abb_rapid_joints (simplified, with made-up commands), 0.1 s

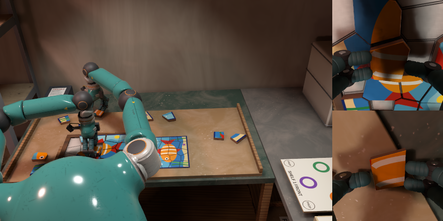R joints 123 42 -68 40 -94 96 -106, 710 -186 28, 1 1 -100, 66 -75 0, 39, tips 0 -28 130, 12 28 131, -12 27 131. L joints 134 27 -74 96 -79 92 77, 404 -110 55, -1 -1 -100, 93 -38 -1, 38, tips 0 29 130, 12 -26 131, -12 -26 131. Torso joints 265. Base. Camera -664 -50 900, 79 -28 -55, -36 -93 -4
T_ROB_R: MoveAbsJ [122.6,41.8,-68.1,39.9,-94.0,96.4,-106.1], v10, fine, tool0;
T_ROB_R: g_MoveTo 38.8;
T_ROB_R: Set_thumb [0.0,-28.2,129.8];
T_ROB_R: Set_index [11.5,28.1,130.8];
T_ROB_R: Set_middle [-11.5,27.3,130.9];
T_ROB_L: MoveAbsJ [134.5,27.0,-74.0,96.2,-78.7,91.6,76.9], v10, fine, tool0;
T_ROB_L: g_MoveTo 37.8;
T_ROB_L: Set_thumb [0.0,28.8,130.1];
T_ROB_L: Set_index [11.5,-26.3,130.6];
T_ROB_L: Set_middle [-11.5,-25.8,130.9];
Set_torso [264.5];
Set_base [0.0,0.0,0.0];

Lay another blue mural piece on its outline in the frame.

T_ROB_R: MoveAbsJ [122.6,41.8,-68.1,39.8,-94.0,96.4,-106.2], v10, fine, tool0;
T_ROB_R: g_MoveTo 30.9;
T_ROB_R: Set_thumb [0.0,-25.4,129.7];
T_ROB_R: Set_index [11.5,23.2,130.8];
T_ROB_R: Set_middle [-11.5,22.4,130.9];
T_ROB_L: MoveAbsJ [133.8,26.9,-74.5,96.5,-79.4,91.0,76.9], v60, fine, tool0;
T_ROB_L: g_MoveTo 23.1;
T_ROB_L: Set_thumb [0.0,17.1,124.8];
T_ROB_L: Set_index [11.5,-17.2,127.5];
T_ROB_L: Set_middle [-11.5,-16.8,127.6];
Set_base [0.0,-0.1,0.0];
